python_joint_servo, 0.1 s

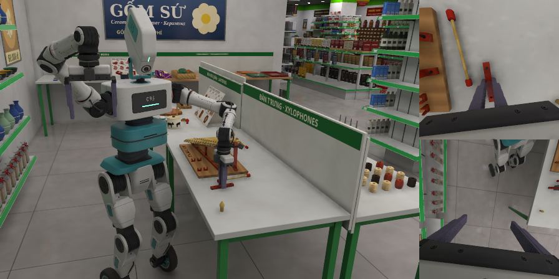R joints -17 138 27 70 -47 106 -145, 419 -429 447, 0 0 -100, 50 87 0, 128. L joints 75 31 -88 85 77 -83 -58, 504 153 14, 0 0 -100, 92 -38 0, 17. Torso joints 383. Base. Camera 1503 -956 739, -67 68 -31, 71 71 2
right.servo_j([-0.289, 2.410, 0.469, 1.222, -0.812, 1.850, -2.527])
right.gripper.move(0.128)
left.servo_j([1.301, 0.542, -1.537, 1.483, 1.352, -1.447, -1.010])
left.gripper.move(0.017)
torso.move(0.383)
base.move(0.000, 0.000, 0.000)

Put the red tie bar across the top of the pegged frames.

left.servo_j([1.307, 0.544, -1.533, 1.489, 1.356, -1.454, -1.009])
left.gripper.move(0.000)
